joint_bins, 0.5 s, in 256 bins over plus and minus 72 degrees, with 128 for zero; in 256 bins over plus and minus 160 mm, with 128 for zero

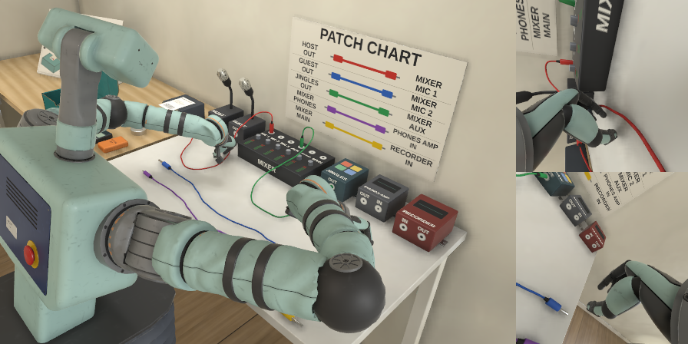R joints 68 102 -57 136 75 -89 99, 492 -368 916, 6 -26 -96, 97 -19 11, 15, tips 13 20 104, 12 59 105, 6 36 63. L joints 76 53 -69 82 55 -89 69, 687 303 795, 3 56 -83, -100 4 0, 15, tips 13 -20 104, 13 -59 106, 5 -37 62. Torso joints 162. Base. Camera -164 -720 1554, 60 60 -53, 72 -70 3

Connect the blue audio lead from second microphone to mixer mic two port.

128 128 128 128 128 128 128 46 128 128 128 128 128 128 128 128 128 127 135 133 155 140 102 146 49 128 128 128 128 128 128 128 128 128 128 128 128 128
